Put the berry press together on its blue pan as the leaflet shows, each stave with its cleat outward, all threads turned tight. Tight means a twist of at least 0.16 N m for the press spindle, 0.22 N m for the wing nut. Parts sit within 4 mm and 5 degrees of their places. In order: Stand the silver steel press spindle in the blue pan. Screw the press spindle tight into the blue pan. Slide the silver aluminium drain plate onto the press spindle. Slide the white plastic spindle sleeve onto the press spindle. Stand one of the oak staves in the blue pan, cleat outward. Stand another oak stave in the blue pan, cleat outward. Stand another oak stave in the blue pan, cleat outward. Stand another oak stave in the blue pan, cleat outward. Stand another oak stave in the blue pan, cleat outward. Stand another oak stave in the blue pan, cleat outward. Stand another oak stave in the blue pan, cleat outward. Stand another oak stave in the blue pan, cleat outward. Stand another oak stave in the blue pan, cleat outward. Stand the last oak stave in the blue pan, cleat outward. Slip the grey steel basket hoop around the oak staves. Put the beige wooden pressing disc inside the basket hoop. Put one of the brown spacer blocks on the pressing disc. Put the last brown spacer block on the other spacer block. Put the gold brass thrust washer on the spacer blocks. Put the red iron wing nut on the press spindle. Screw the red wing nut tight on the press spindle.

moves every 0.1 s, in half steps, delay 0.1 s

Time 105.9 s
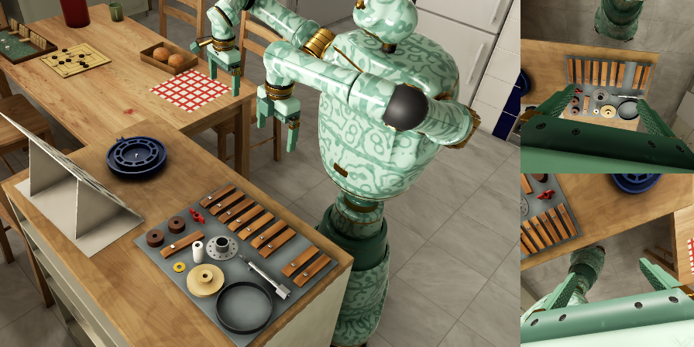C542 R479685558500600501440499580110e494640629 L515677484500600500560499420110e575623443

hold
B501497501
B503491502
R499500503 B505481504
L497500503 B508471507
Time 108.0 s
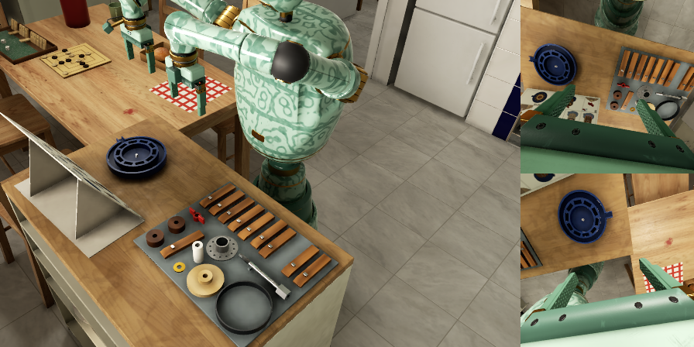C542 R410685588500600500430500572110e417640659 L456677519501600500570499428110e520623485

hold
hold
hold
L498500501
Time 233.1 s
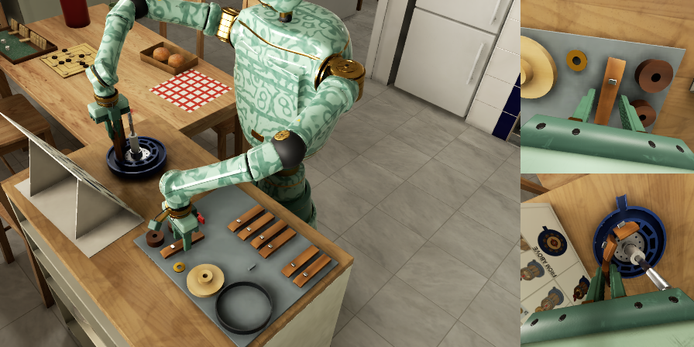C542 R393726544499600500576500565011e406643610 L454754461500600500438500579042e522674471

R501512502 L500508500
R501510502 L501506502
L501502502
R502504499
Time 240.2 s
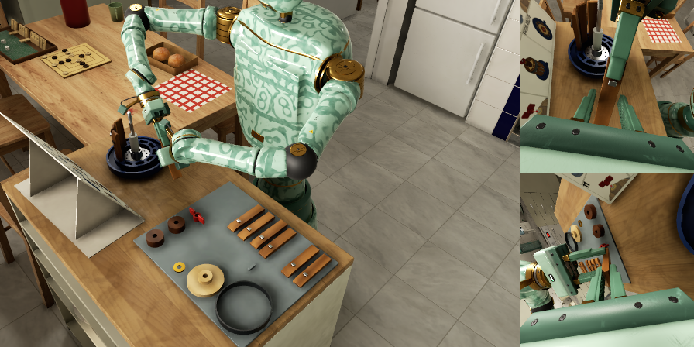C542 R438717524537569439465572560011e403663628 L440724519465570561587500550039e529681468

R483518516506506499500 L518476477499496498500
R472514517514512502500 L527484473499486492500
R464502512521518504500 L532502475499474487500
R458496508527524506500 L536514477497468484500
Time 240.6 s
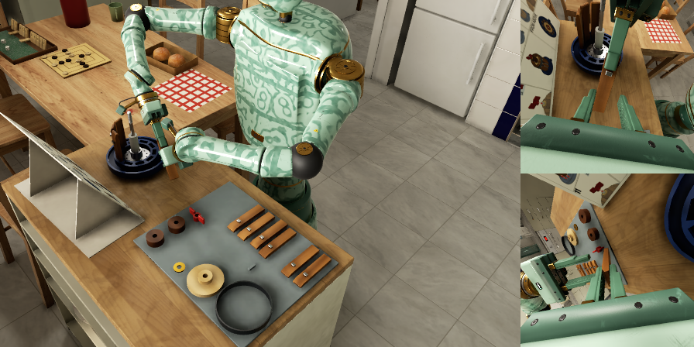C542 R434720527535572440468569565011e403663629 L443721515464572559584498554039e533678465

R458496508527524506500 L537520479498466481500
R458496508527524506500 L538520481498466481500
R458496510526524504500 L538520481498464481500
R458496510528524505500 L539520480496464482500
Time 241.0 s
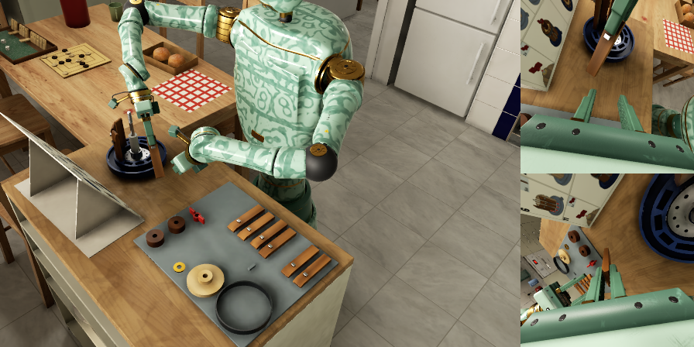C542 R427719528524582449476556579011e403656626 L450725511460577550570490570039e541676462

R458496510528524505500 L539520480498464481500
R458496510528524505500 L539520480498466481500
R459496512528524503500 L539520480498466481500
R459494512528524505500 L539520480496464482500
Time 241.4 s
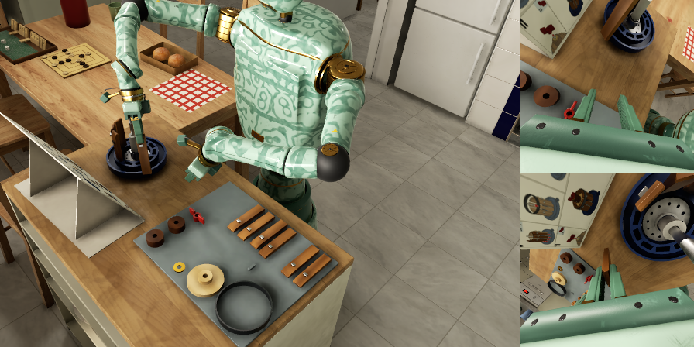C542 R416719530512593465492536593011e404649620 L459729506459583537545483588039e548674460

R459494512527524506500 L539520480498464481500
R458494510527524506500 L539520480498464481500
R461494511526524504500 L541522479497464479500
R462496513526524504500 L542522481497466479500
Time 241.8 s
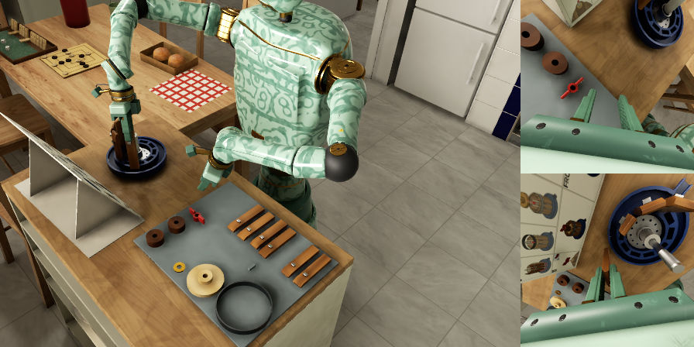C542 R407718533505598483508517598011e406644612 L467734502462589526518480596039e553673459

R465498515524522505500 L540520482496466482500
R482508523517514503500e501506487 L542520481496464482500
R497516528508506503500 L542518481498464481497
R502514523 L542518481498464481500e508492499
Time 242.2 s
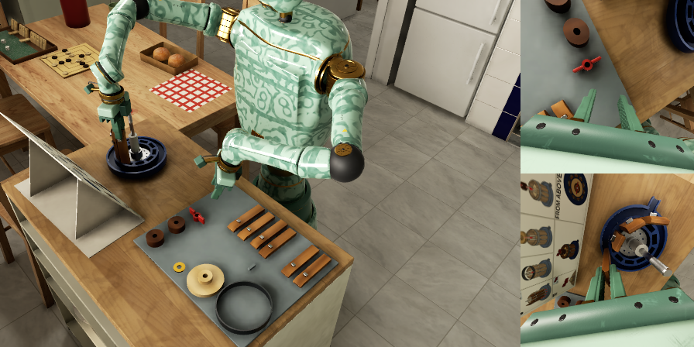C542 R401718536501600499522501597011e407642606 L475738498470594515491481598039e556673458

R502504510500500500500 L542520481498466481500
L542520481496466482500
L544522480497464479500
L543520483497464479500
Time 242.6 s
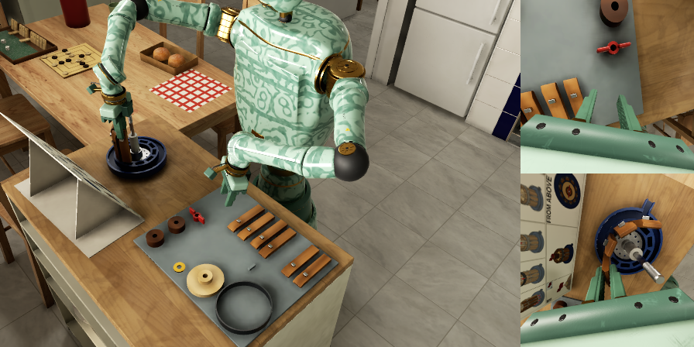C542 R401720539500600500523500597011e407643608 L484742494479598507464486592036e558672458

L541518484498466481500
L541518484496466482500
L541516484496466482500
L534514487498472486500
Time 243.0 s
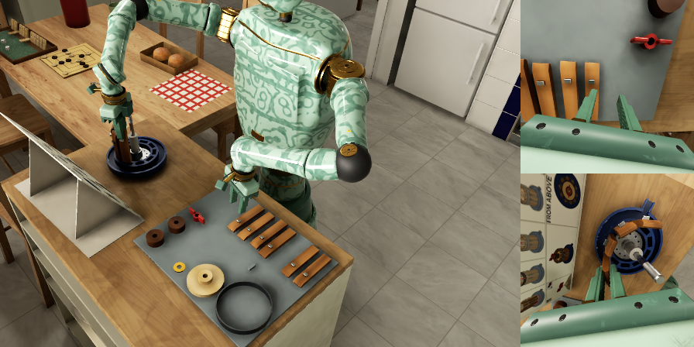C542 R401720539500600500523500597011e407643608 L492746491490599503443492582036e560673458

L523510492498482490500
L512504497499492494500
L504500500
L500500500500500500500
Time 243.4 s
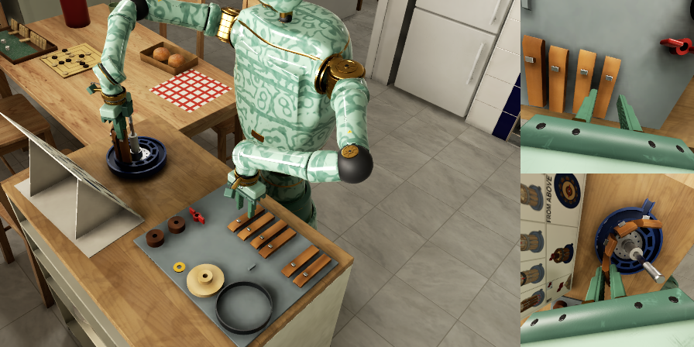C542 R401720538500600500523500597011e407643608 L498749488500600500429500570036e560673458

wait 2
R501502502 L503502501
R500504504 L503508501500502500500
R500506504 L502512499
R500508504 L502512499500502500500
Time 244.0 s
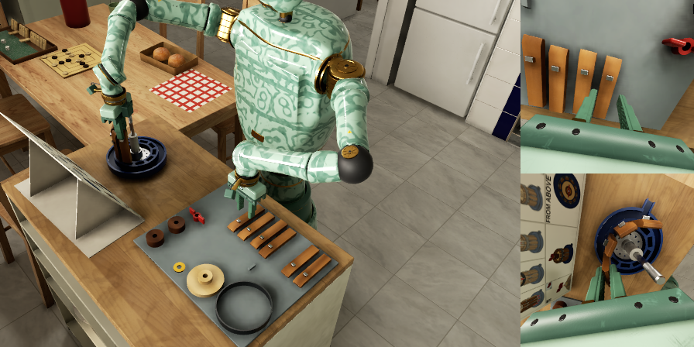C542 R401721539500600500523500597011e406644608 L498750488500600500429500571036e560674458

R502508504 L502508499
R501510502 L503506501
R501510502 L501506502
R500512500 L500508500
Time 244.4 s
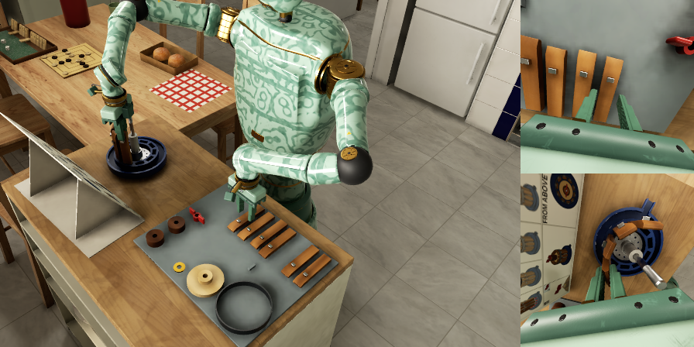C542 R401723539500600500523500597011e406645609 L498752488500600500430500571036e560675458

R500510500 L500508500
R500510500 L501506502
R501510502 L501506502
R501512502 L500506500
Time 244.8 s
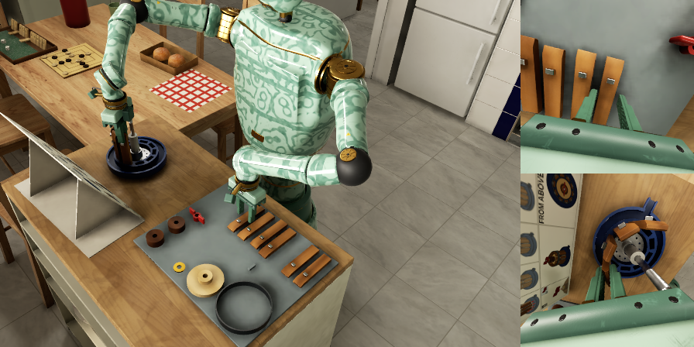C542 R401725539500600500523500597011e406646608 L498754488500600500430500571036e560676458

R500512500 L500508500
R500510500 L500508500
R500508500
R501504502501500502500
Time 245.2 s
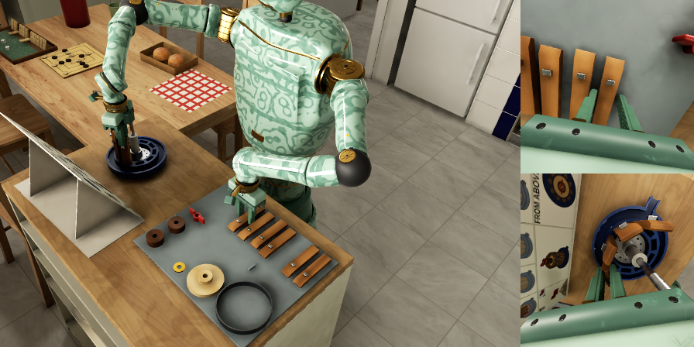C542 R401728539501600500523500597011e406647608 L498755488500600500430500571036e560677458

L500500500
hold
hold
R500500500
hold
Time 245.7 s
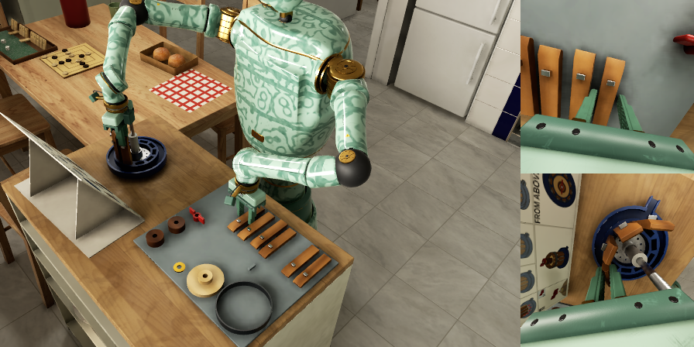C542 R401728539500600500523500597011e406647608 L498756488500600500430500571036e560677458

hold
hold
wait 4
R500500500500500500513 L501500502500500500463
hold
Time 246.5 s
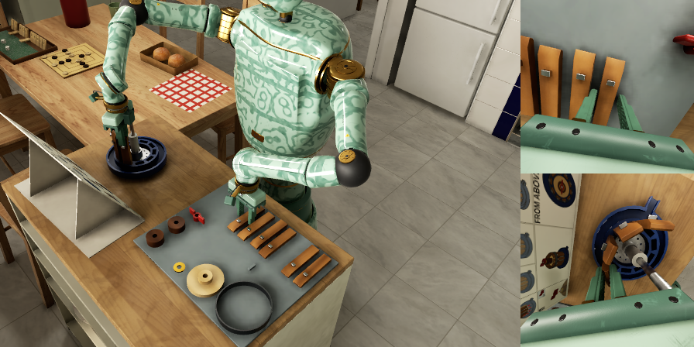C542 R401728539500600500523500597011e406647607 L498756488500600500430500571036e560677458

hold
hold
R501496502 L500496500
R501482502 L500480500501502502500
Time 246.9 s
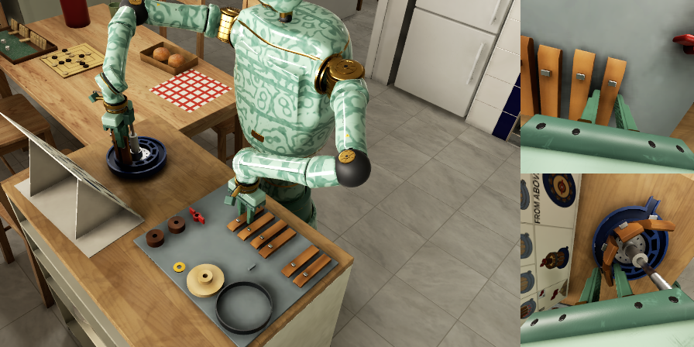C542 R401728539500600500523500597024e406647607 L498756488500600500430500571026e560677458

R501466502 L496464500499504503500
R503450501495494498500 L486462502498514510500
R505446498492488497500 L476472504498524516500
R514456487487480495500 L471476504497530519500
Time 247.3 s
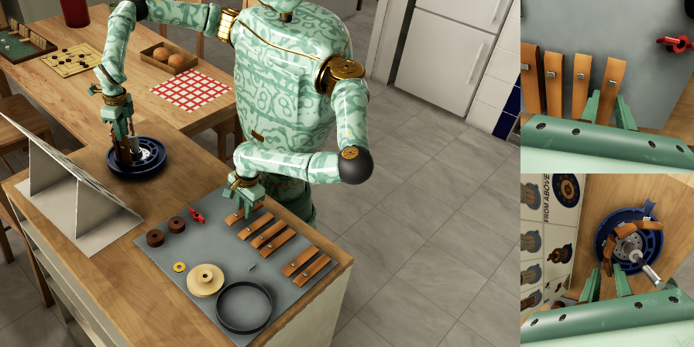C542 R401722539500600499521501598024e406644609 L497750488497600500433498575026e561674458

R527472477484474494500 L469478505498530521500
R537484470482472493500 L469478505498530521500
R544490465479472492503 L467478504498532521500
R545494464479472492500 L468478506498532521500
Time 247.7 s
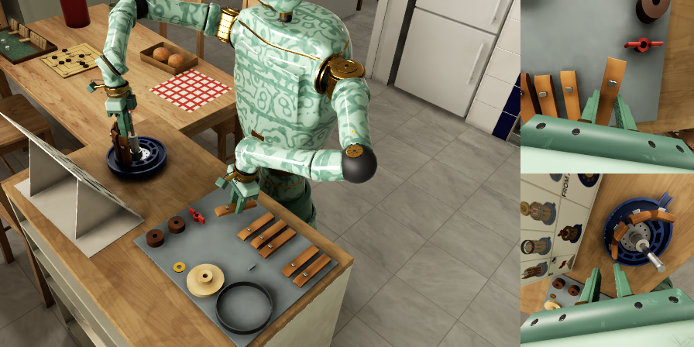C542 R407715534507599487502513599024e406644612 L490745489481598501454491589026e563673458

R547496464479472492500 L468478506498532521500
R549496463481470491500 L469476505498532521500
R549496463482472493500 L469476505498530521500
R549496463480472494500 L470478507499532522500
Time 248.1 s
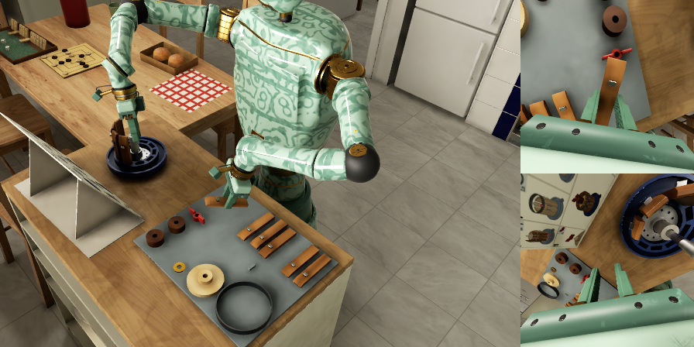C542 R417714526517596475483527595027e405648612 L483740490468594505478487597026e564672458

R550496465479472492500 L468478508499532522500
R548494465479472492500 L470476507498532521500
R550494465479470492500 L470476507498532521500
R550494465479470492500 L470476507498530521500
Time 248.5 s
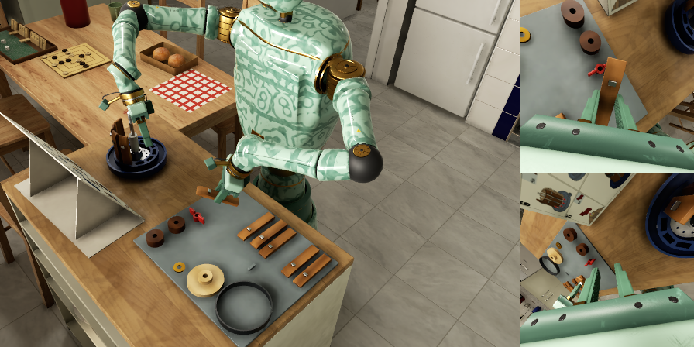C542 R427713519527590466467542584027e404653610 L476736491456589513503487599026e566672458

R550496465481472491503 L470476507498530521500
R550496465479472492500 L470476507498532521500e497494499
R548494465479472492500 L470476507499532522500
R549494467480472494500 L471476509501530522500
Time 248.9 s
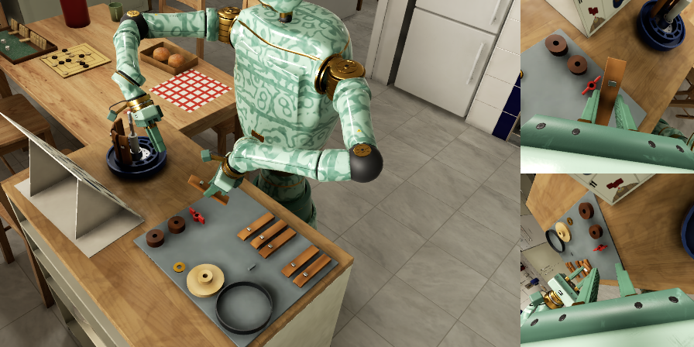C542 R438712511540583461453556569030e405659605 L470731493448582523527490596026e566672457

R549494467480472494500e508524468 L471476509498530521500
R549494467482472493500 L473476508498530521500
R545494469482474493500 L475476509497530519500
R534496478486480493500 L481482506500524515500
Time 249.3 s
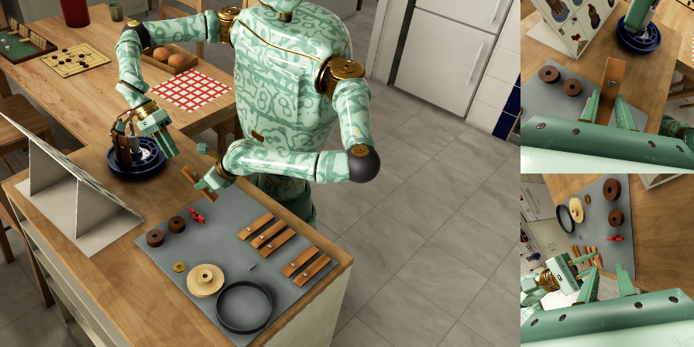C542 R448711505552575459444566550030e406665599 L464726494443574535548496588026e564673458

R525496487489486496500 L485488505499516512500
R513498494 L493494503501508506500
R505498498497498499500
L503498501500500500500
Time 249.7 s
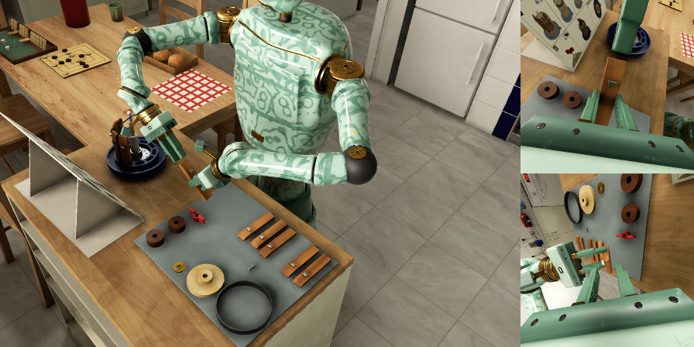C542 R452710502558571460442570541030e407669596 L461724495442570541557500582026e563674458

hold
hold
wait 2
R511512495500498500494
R521526488
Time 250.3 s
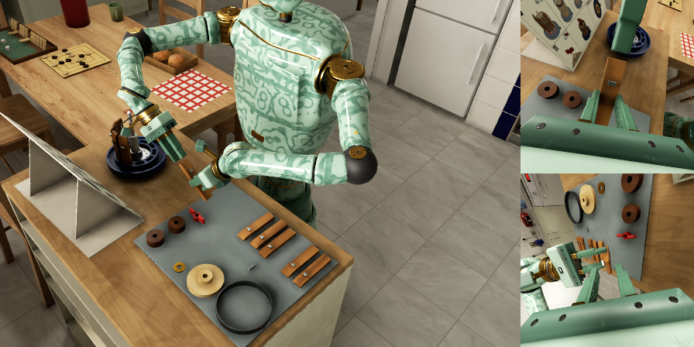C542 R452710502558571459442571541030e407669596 L461724495442571540557500582026e563674458

R528532483
R523526483
R516516491
hold
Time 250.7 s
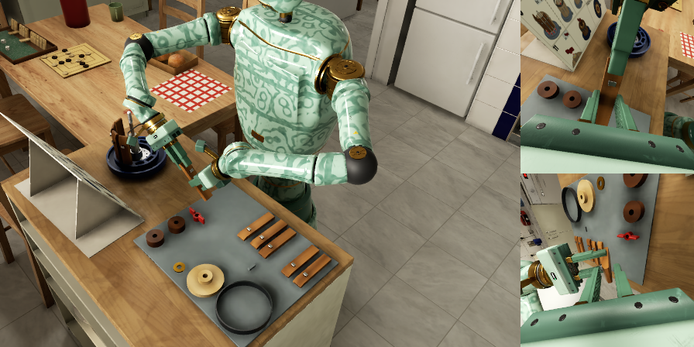C542 R456715499559571460442571540024e409672592 L461724495442571540557500582026e563674458

hold
R498498501500500500476
hold
hold
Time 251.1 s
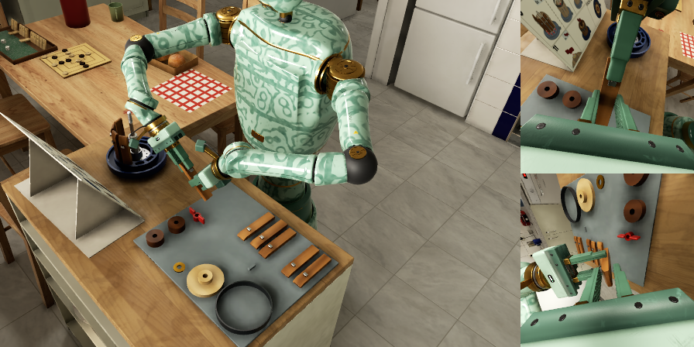C542 R457717498559570460442571540011e410673591 L461724495442571540557500582026e563674458

hold
L501498502500500500513
hold
hold
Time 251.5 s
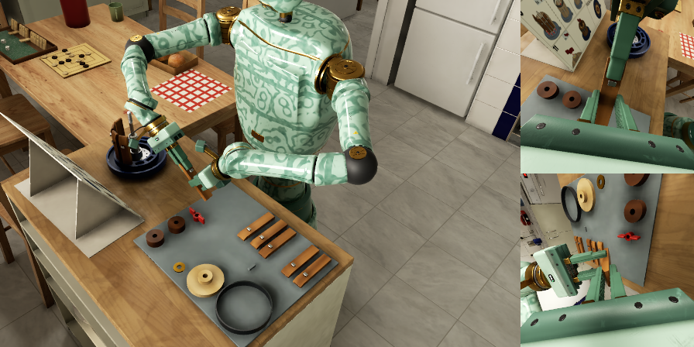C542 R457717498559570460442571540011e410673591 L461724495442570541557500582040e563674458

hold
R499500503 L502498499
R490508511501502502500 L512486492499500498500
R474516520504504505500 L524476485498498496500
R460514533511510510500 L534486483499488492500
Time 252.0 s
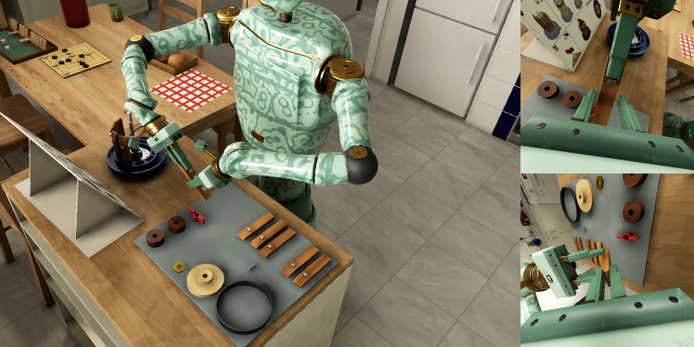C542 R456717499558571460442570541011e409673592 L462723494442570541557500582039e564673458

R452504541520516515500 L535504485501478487500
R446498546523520518500 L534518487503472481500
R442496548524520520500 L534522487502468479500
R442496548524520520500e493444523 L535524489502468479500
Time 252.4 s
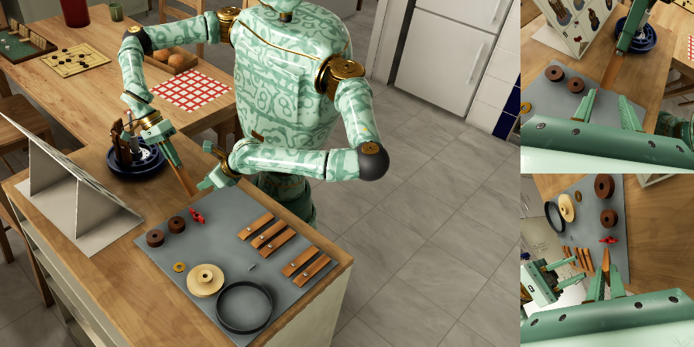C542 R447719507547580463440559554011e407667598 L469723491443575533545495589039e570671457

R445496549526520519500 L535524489502468479500
R443496549526522519500 L535526489502468479500
R445496549524520520500 L535524489501468478500
R443496549524520520500 L535524489501468478500e500490500
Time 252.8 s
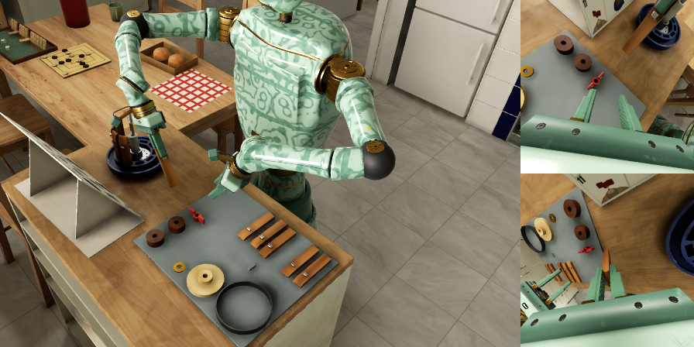C542 R435719516530591473443540572011e405657602 L476728488448583522522489597039e573670458

R444494551524522520500 L535524489502468479500
R444494551524522520500 L535524489502468479500
R446494550526520519500 L537524490501468478500
R444494551526520519500 L537524490501468478500
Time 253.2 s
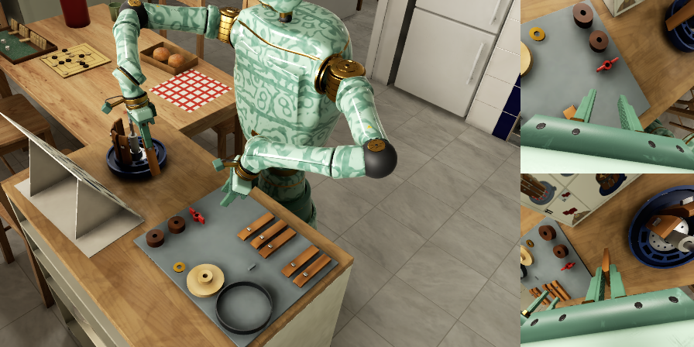C542 R423718527513598485451520585011e406649606 L483733486458590512497486599039e574669458

R448498550523518518500 L535524491502468479500
R463508545514512511500 L535524491502468479500
R479516536507504506500 L538524492501468478500
R490514522 L536524493501468478500
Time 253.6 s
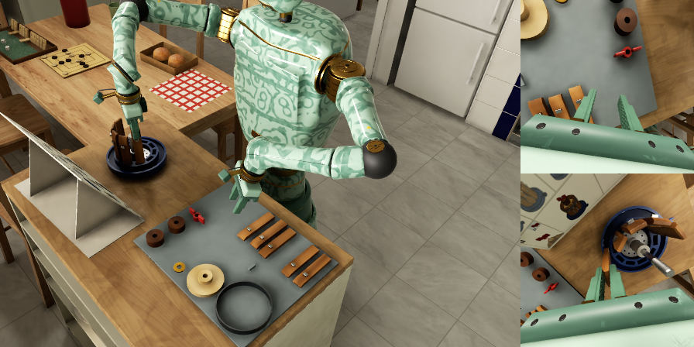C542 R412718537501600499461501592011e406645608 L490739484470595504472487595039e573669458

L535522491502468479500
L537522490502468479500
L538522492502470479500
L536522493502470479500
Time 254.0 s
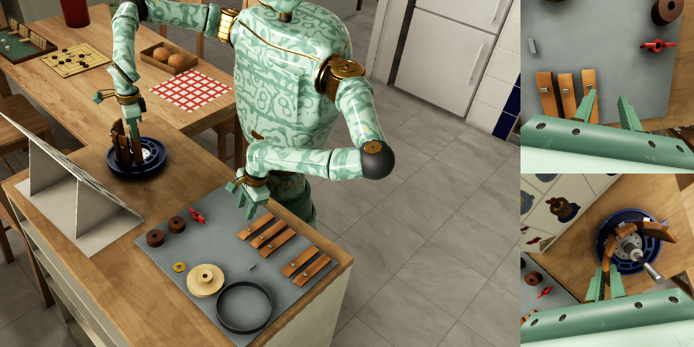C542 R411720539500600500461500592011e406646609 L498743482484599500449491586039e572670458

L532520494502470479500
L526516495502476484500
L521510497500484489500
L513504499499492494500
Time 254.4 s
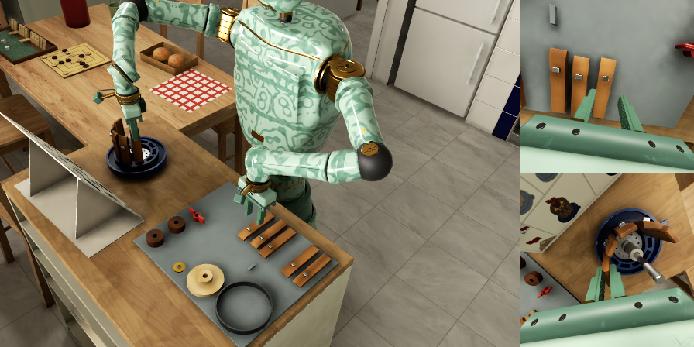C542 R411720539500600500461500592011e406646609 L505748480498600500432498573039e571671458

hold
L500500500
hold
hold
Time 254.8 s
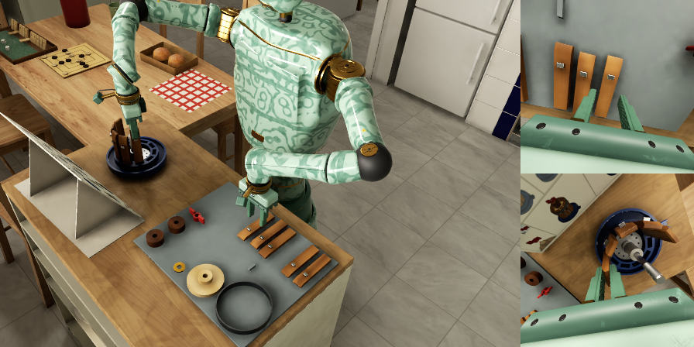C542 R411720539500600500461500592011e406646609 L506748480500600500429500571039e571671458

R499502503500502500500 L501504502
R500504504499502498500 L500508500
R498506505499502498500 L498512501e497500499
R498506505499502498500 L498510501501502502500e496498500
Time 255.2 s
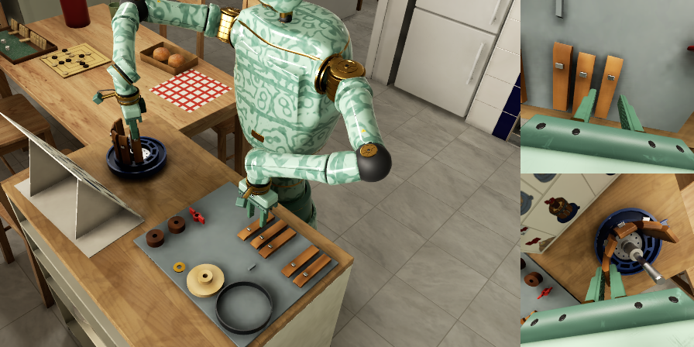C542 R411721539500600500461500592011e406646610 L506749480500600500430501571039e571672458

R500508504 L500510500
R501508502 L500508500
R500510500 L500508500
R500510500 L500506500
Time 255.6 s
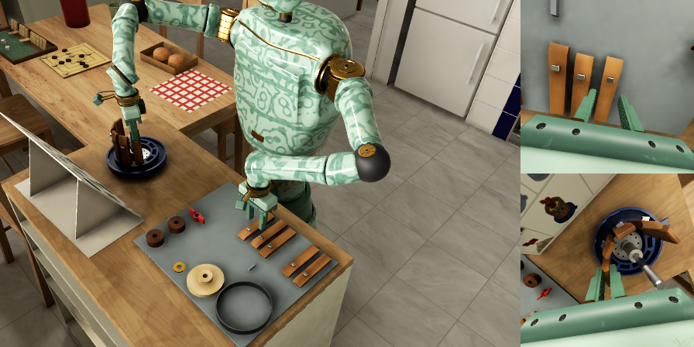C542 R410722540501600500462501593011e405647610 L506752480500600500430500572039e570672458

R501510502 L501508502
R501510502 L501508502
R501512502 L501508502
R500512500 L500506500
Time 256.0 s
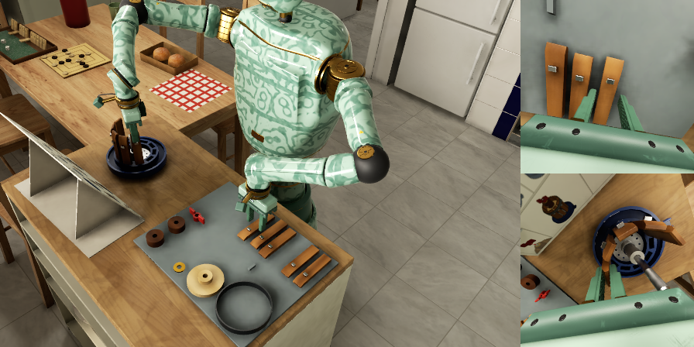C542 R410725540501600500462501593011e405648610 L506753480500600500430500572039e570673458

R500510500 L500506500
R500510500 L501508502
R501510502 L501506502
hold
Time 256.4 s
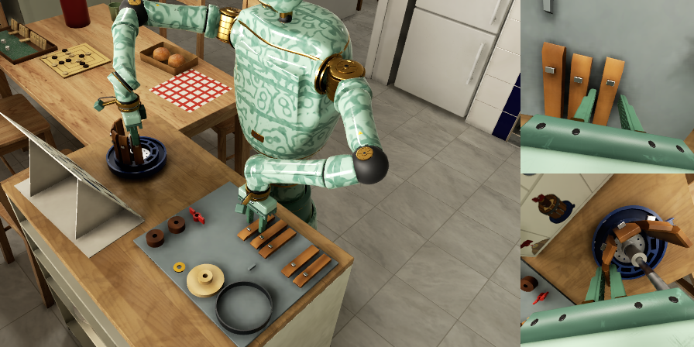C542 R410727540501600500462501593011e405650610 L506755480500600500430500572039e570674458

L500500500
hold
hold
R500500500
hold
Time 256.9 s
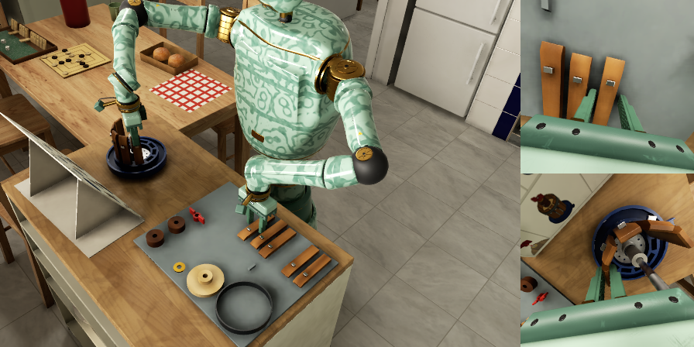C542 R410728540501600499462501593011e405650610 L506756480500600500430500572039e569674458

hold
hold
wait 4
R500500500500500500513 L502500499500500500460
hold
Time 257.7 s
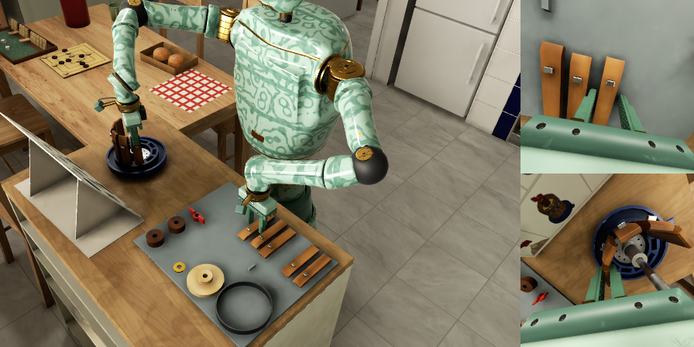C542 R410728540501600500462501593011e405650609 L506756480500600500430500572039e569674458

hold
hold
R501498502 L500498500
R501488502 L498484501
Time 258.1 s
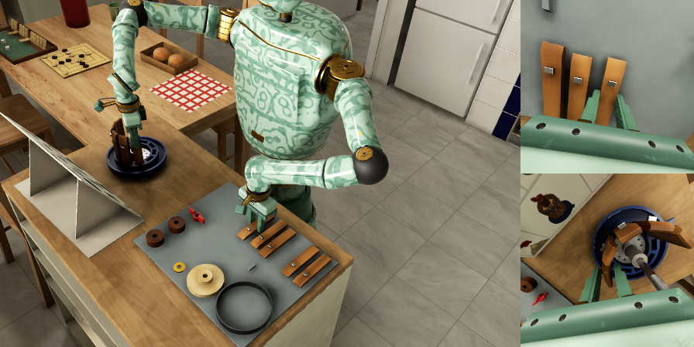C542 R410728540501600500462501593024e405650609 L506756480500600500430500572026e570674458

R503474501 L496466502499502503500
R503456501500498500500 L487460501497508512500
R502446499499496498500 L477468502494516520500
R514448487496488495500 L468474501492520526500
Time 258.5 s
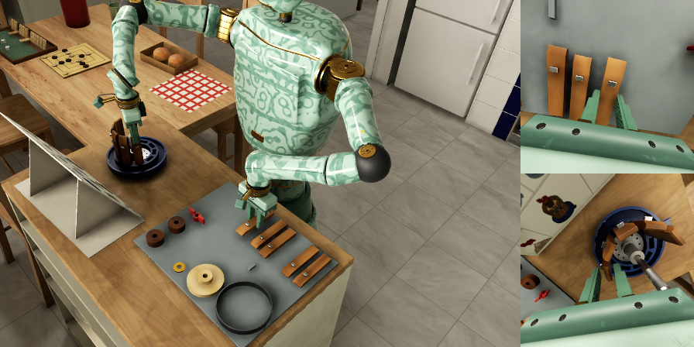C542 R410723540501600500462501592024e405647610 L505750480496600499432498573026e571672458

R526458471492478492500 L463474501491522528500
R541472455491472491500 L463474501490522531500
R548480446493472490503 L466476502491522530500
R555486441491470491500 L464476503492522532500
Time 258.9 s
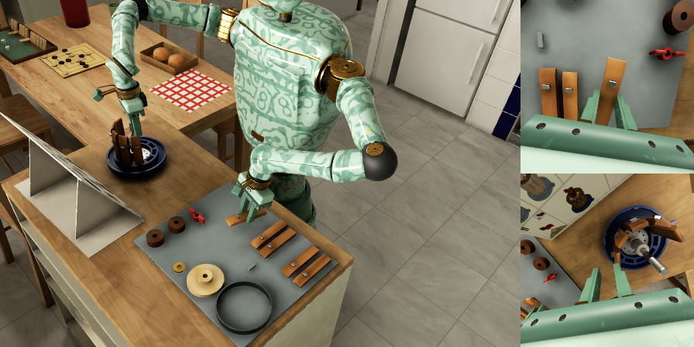C542 R415714535506600496450507586024e406645608 L497745480476597495445491583026e575671458

R556488440491470489500 L464474503491522530500
R556488440491472489500 L465472505491522530500
R556488440491472491500 L464472503490522531500
R556488440491472491500 L466474502490522531500
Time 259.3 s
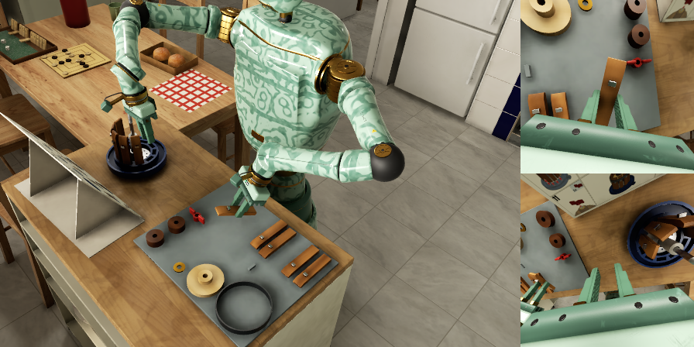C542 R427712522515599493434516573027e408647598 L490740481455589494462487591026e580672459

R556490440491470489500 L467474504491522530500
R556488440489470490500 L468472506491522530500
R555488443490472491503 L468472506491522530500
R555488443491472491500 L466470507490522531500
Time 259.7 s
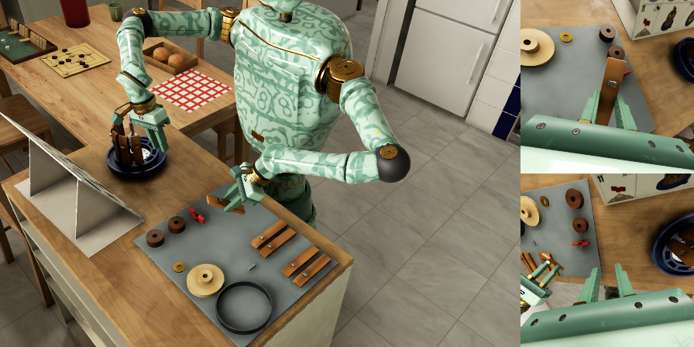C542 R438709510524597491421525557027e413650586 L482735481437577497480487597026e583674460

R555490441491472489500 L467472504491522530500e510504502
R556488440489472490500 L468472506492524532500e505502502
R555488443490472491500 L469470505491522530500
R554488445491472491500 L468470508491522530500
